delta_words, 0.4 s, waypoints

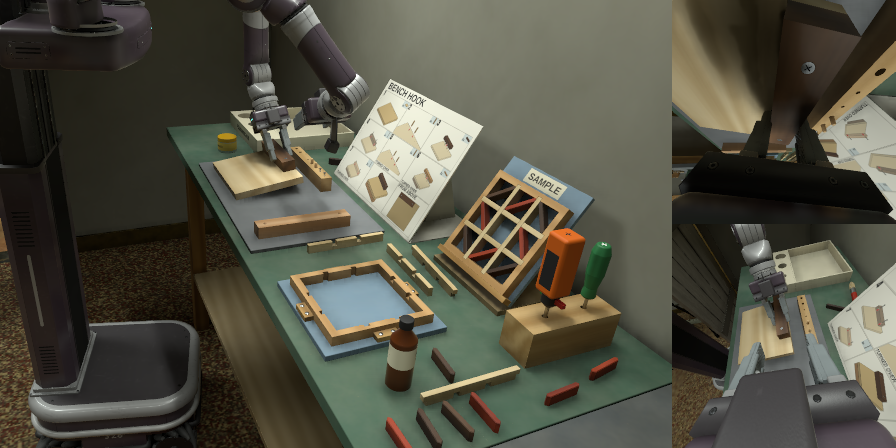R -30 421 1341, -34 53 78, 91 0 41, 60. L -112 563 1491, 34 84 -43, 90 -15 41, 35. Base. Camera 637, 3 45 89, 100 -6 0

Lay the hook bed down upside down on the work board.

R left 13 down 6 away 10 tipaway 1 L left 1 up 49 away 1 tipaway 7 cw 1 tipright 15 close 10 B500500500
